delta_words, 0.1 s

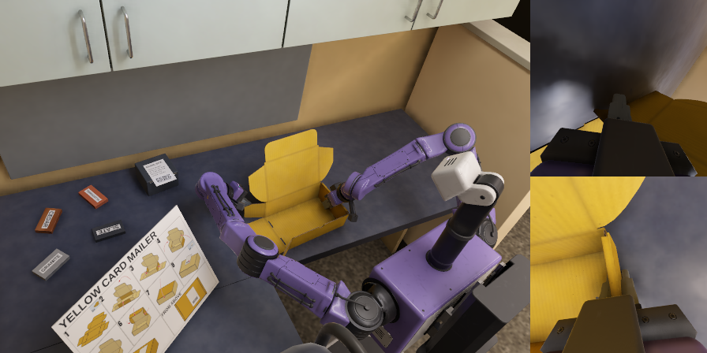R 356 1168 1047, -23 89 39, 87 0 50, 13. L 65 1158 1006, 65 70 30, 57 -70 43, 0. Base. Camera 1188, 7 71 70, 99 -11 0

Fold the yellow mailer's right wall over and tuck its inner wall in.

R right 0 tipaway 0 open 10 L down 1 open 1 B500500500
